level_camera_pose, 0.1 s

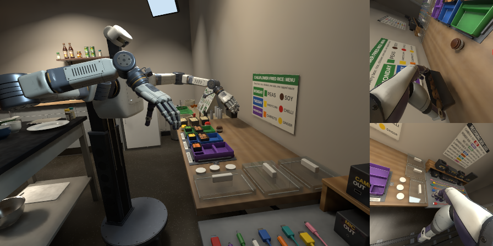R -88 170 620, 0 100 0, 92 0 -40, 96, tips 15 -12 123, 21 106 124, 4 106 125, -13 107 122, -28 104 102. L 295 293 1284, 50 86 6, -14 1 99, 96, tips 16 14 122, 21 -111 122, 4 -109 124, -13 -103 122, -28 -102 104. Base. Camera 400, -2 27 96, 100 7 0
R478542405500600500592500460096t500500500i500500500m500500500r500500500l500500500 L574573571550586506486501599096t500500500i500500500m500500500r500500500l500500500 B500500500

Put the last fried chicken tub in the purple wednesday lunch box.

L568573558549587505486502599094t499489503i500511504m500506501
